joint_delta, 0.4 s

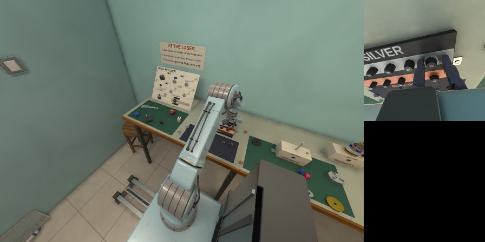R joints 91 51 -10 78 -7 61 -29, -5 -611 26, 0 1 -100, -100 1 0, 33. Torso joints 504. Base. Camera -20 112 648, 36 -64 -68, -87 -49 0

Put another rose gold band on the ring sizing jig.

R497487497498493519496508 B500500500
